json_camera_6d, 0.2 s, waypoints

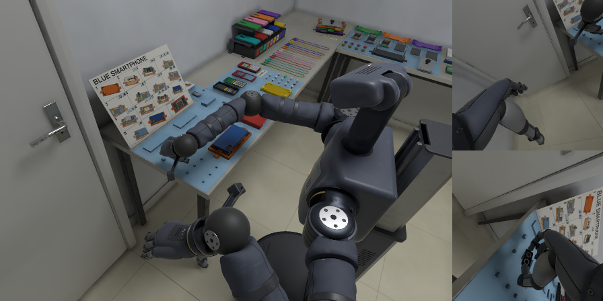R -185 31 1047, 20 32 93, -91 -28 29, 20, tips 17 22 107, 17 70 108, 7 44 65, -10 42 58, -22 41 53. L -102 224 597, -6 72 69, 93 30 -23, 96, tips 15 12 123, 21 -106 124, 4 -106 125, -13 -107 122, -28 -104 102. Base. Camera 800, 7 -72 -69
{"right": {"position": [-0.185, 0.031, 1.047], "rotation": [-0.355, 0.906, -0.231, -0.913, -0.282, 0.294], "gripper": 0.020, "thumb": [0.017, 0.022, 0.107], "index": [0.017, 0.070, 0.108], "middle": [0.007, 0.044, 0.065], "ring": [-0.010, 0.042, 0.058], "little": [-0.022, 0.041, 0.053]}, "left": {"position": [-0.102, 0.224, 0.597], "rotation": [0.374, -0.629, 0.682, 0.925, 0.303, -0.227], "gripper": 0.096, "thumb": [0.015, 0.012, 0.123], "index": [0.021, -0.106, 0.124], "middle": [0.004, -0.106, 0.125], "ring": [-0.013, -0.107, 0.122], "little": [-0.028, -0.104, 0.102]}, "base": [0.000, 0.000, 0.000]}

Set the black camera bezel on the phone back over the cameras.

{"right": {"position": [-0.149, 0.021, 1.058], "rotation": [-0.126, 0.910, -0.395, -0.983, -0.060, 0.176], "gripper": 0.005, "thumb": [0.017, 0.025, 0.105], "index": [0.018, 0.064, 0.106], "middle": [0.007, 0.044, 0.065], "ring": [-0.010, 0.042, 0.058], "little": [-0.021, 0.040, 0.054]}, "left": {"position": [-0.102, 0.223, 0.597], "rotation": [0.373, -0.627, 0.684, 0.925, 0.303, -0.227], "gripper": 0.096, "thumb": [0.015, 0.012, 0.123], "index": [0.021, -0.106, 0.124], "middle": [0.004, -0.106, 0.125], "ring": [-0.013, -0.107, 0.122], "little": [-0.028, -0.104, 0.102]}, "base": [0.000, 0.000, 0.000]}
